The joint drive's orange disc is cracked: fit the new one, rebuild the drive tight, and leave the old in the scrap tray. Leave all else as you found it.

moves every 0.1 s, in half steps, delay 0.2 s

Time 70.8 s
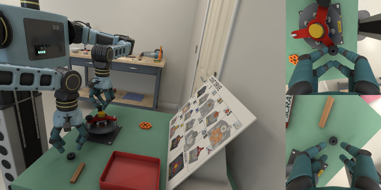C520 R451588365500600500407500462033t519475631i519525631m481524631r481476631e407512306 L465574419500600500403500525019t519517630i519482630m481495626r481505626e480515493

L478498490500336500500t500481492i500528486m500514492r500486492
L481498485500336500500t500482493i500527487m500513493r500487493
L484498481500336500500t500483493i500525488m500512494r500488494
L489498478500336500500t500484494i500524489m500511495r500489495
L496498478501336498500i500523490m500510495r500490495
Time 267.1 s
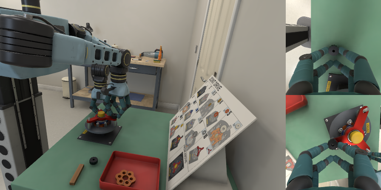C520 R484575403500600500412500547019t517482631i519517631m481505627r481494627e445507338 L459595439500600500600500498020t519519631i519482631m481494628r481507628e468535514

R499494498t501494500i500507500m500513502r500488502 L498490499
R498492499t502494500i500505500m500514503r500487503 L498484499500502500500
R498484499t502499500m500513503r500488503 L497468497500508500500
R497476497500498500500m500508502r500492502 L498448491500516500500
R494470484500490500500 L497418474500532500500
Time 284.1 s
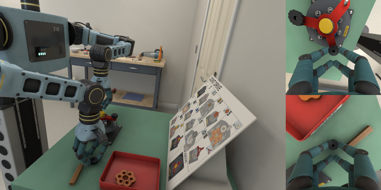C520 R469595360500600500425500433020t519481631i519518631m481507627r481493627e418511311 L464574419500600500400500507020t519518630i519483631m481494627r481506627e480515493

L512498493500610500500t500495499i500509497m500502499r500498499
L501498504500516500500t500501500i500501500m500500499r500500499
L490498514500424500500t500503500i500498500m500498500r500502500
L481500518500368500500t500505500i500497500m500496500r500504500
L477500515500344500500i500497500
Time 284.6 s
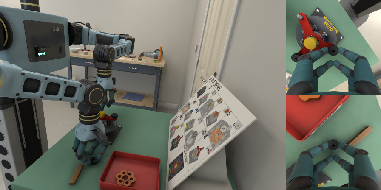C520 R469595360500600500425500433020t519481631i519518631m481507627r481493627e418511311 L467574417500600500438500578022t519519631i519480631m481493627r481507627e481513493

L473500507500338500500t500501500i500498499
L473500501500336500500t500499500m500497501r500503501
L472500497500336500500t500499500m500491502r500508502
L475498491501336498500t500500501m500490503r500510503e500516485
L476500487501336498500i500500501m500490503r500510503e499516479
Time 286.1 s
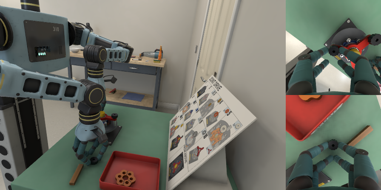C520 R469595360500600500425500433020t519481631i519518631m481507627r481493627e418511311 L460574411500600500560500420023t519520631i519481631m481481631r481519631e479524486

L493498527500656500500t500489496i500516493m500515494r500485494
L499498529499662502500t500487496i500518493m500513495r500487495
L503498528500664500500
L508498525499664502500i500517494m500505499r500495499
L512498524500664500500
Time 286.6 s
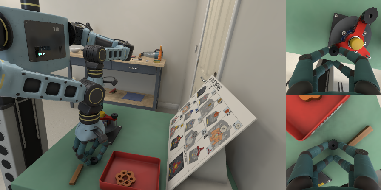C520 R470595360500600500425500433020t519481631i519518631m481507627r481493627e418511311 L459574415500600500481500402019t519519631i519483630m481494626r481506626e480520489

L517498521500664500500
L521498516500664500500t500489496i500517493m500504498r500497498
Ri500487495 L522500510500662500500t500491497i500514495m500501499r500499499
L524498504500662500500t499493498i500511496m500498500r500502500
L523498500500664500500t499494498i500510497m500497501r500503501
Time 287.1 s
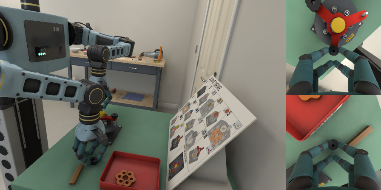C520 R470595360500600500425500433020t519481631i519518631m481507627r481493627e418511311 L462574418500600500407500464019t519519631i519483631m481494627r481506627e480516493

L522500494500664500500t499493498i500511496m500499500r500501500
L520500489500664500500t500491497i500516494m500504499r500496499
L515500490500638500500t500489496i500519492m500506497r500494497
L510498494500590500500r500494497
Lt500491497i500517494m500503499r500497499
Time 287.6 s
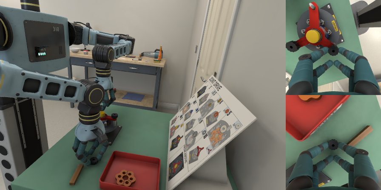C520 R469595360500600500425500433020t519482631i519518631m481507627r481493627e418511311 L467574417500600500426500567020t519518631i519482631m481492627r481508627e481513493

Lt500492497i500516494m500502499r500498499
hold
Lm500501499r500499499
L498500506500492500500t500494498i500512496m500501500r500499500
L495500511500450500500t500498500i500504499
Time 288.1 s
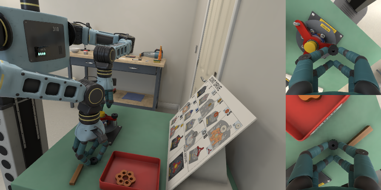C520 R469595360500600500425500433020t519482631i519518631m481507627r481493627e418511311 L468574416500600500457500590020t519518630i519482631m481493627r481507627e481512491

L490500516500402500500t500501500i500499500m500499500r500501500
L485498519500362500500t500503500i500497500m500497500r500503500
L479498517500344500500t500505500i500496500m500495500r500504500
L474498512500338500500m500496500r500504500
L472500505500338500500t500502500i500498500m500494501r500506501
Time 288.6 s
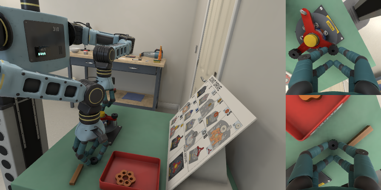C520 R470595361500600500425500433020t519482631i519518631m481507627r481493627e418511311 L467574418500600500426500567024t519519631i519479631m481492627r481508627e481513493

L473500499500336500500m500492502r500509502
L472500495500336500500m500491503r500509503
L476500489500336500500m500492503r500508503
L479500486500336500500
L484500481500336500500m500496501r500504501
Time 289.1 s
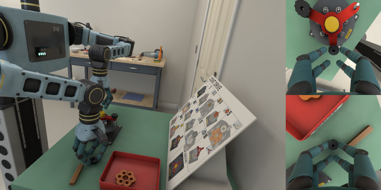C520 R469595360500600500425500433020t519482631i519518631m481507627r481493627e418511311 L462574419500600500407500464030t519523631i519477631m481483629r481517629e480517493

L487498478500336500500
L494500476500336500500t499500500
L498500477500336500500t499496500i500506499m500504500r500496500e497518474
L504500478500336500500
L507498481501354498500t500496500
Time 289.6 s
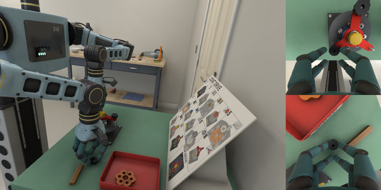C520 R469595360500600500425500433020t519482631i519518631m481507627r481493627e418511311 L459574415500600500491500400030t519523631i519476631m481477631r481523631e479521488

L504498493501436498500t500499500i500502500m500501500r500499500
L496498507500532500500t500495499i500507498m500507498r500493498
L491500518500610500500t500491497i500514495m500513495r500487495
L491500525500646500500t500489496i500517493m500515494r500485494
L495500528498660499500t500487496i500518493m500513495r500487495
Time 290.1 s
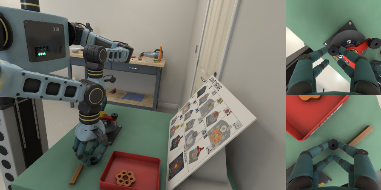C520 R470595360500600500425500433020t519482631i519518631m481507627r481493627e418511311 L460574412500600500558500419023t518520631i519481631m481482631r481518631e479524485

L500498529500662500500
L505498528500664500500
L510498525500664500500
L515498523500664500500
L518498517500664500500
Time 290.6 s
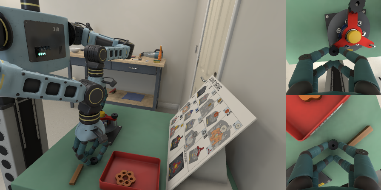C520 R470595360500600500425500433020t519482631i519518631m481507627r481493627e418511311 L460575416500600500460500408019t518519631i519483630m481494626r481506626e480519490

L521500514500662500500
L523500508500662500500t500489496i500517494m500504499r500496499
L524498502500664500500i500516494m500503499r500497499
L523498498502664501500t500490497i500515495m500502500r500498500
L521498493500664500500t500492498i500514496m500501500r500499500
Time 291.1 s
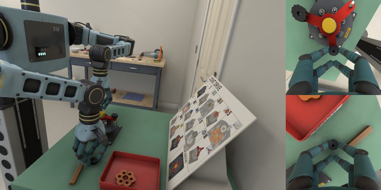C520 R469595360500600500425500433020t519482631i519518631m481507627r481493627e418511311 L464575419500600499400500495019t519518631i519483631m481494627r481506627e480515494

L517500490500648500500t500494498i500510497m500501500r500500499
L507500498500566500500t500498500i500504499m500500499r500500499
L496500507500470500500t500501500i500500499m500499500r500501500
L488500515500390500500t500504500i500498499m500497500r500503500
L481500518500352500500t500505499i500496499m500496500r500504500
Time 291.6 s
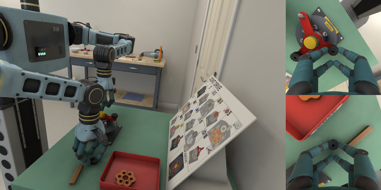C520 R469595360500600500425500433020t519482631i519518631m481507627r481493627e418511311 L467575417499600500442500582021t519518631i519481631m481493627r481507627e481512492

L476500512500340500500m500496500
L471498507500338500500t500501500i500498500m500493501r500506501
L471498499501336498500m500491502r500509502
L472500495500336500500t500500501m500491503r500509503
L476500489500336500500m500492503r500508503
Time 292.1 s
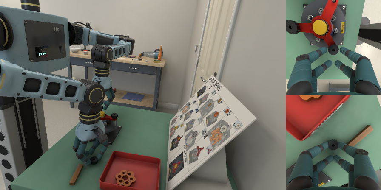C520 R470595361500600500425500433020t519482631i519518631m481507627r481493627e418511311 L464575419500600500400500508030t519523630i519477631m481488628r481512627e480515494

L479500484500336500500
L484500481500336500500r500504501
L487498478500336500500
L494498476500336500500m500499500
L498500477500336500500t499495500i500504500m500505500r500496500
